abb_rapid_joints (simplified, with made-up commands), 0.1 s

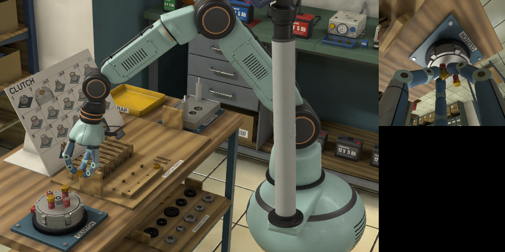R joints -33 27 95 2 40 -75, 460 332 149, 12 19 -97, -29 95 15, 15, tips 0 -11 144, 17 7 146, -15 6 145. Torso joints 293. Base. Camera -476 1502 1049, 41 -79 -46, -88 -47 3
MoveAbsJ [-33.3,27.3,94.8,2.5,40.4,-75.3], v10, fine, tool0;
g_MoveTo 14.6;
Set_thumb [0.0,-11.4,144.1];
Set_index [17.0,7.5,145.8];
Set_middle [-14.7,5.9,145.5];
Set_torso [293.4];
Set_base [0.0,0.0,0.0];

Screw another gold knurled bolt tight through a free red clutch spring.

MoveAbsJ [-31.8,28.2,95.4,17.4,37.1,-84.4], v600, fine, tool0;
g_MoveTo 0.3;
Set_thumb [0.0,-9.3,142.8];
Set_index [5.0,4.4,140.8];
Set_middle [-4.3,3.6,140.9];
Set_base [-0.1,0.0,0.0];
